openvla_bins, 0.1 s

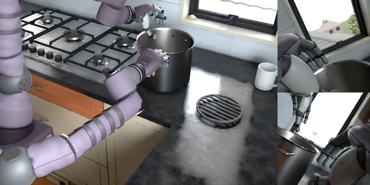R 56 -87 1155, 36 19 91, 42 -91 2, 22, tips 15 23 140, 21 60 141, 4 60 141, -12 61 136, -28 64 121. L 79 -251 1285, 54 50 68, -45 85 -27, 56, tips 15 -6 139, 21 -77 141, 4 -78 141, -13 -78 136, -27 -80 121. Camera 789, 1 -82 -58

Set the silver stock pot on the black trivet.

121 122 134 128 127 129 50 128 128 128 128 128 128 128 128 128 128 128 128 128 128 128 141 123 140 122 128 128 126 128 128 128 128 128 128 128 128 128 128 128 128 128 128 128
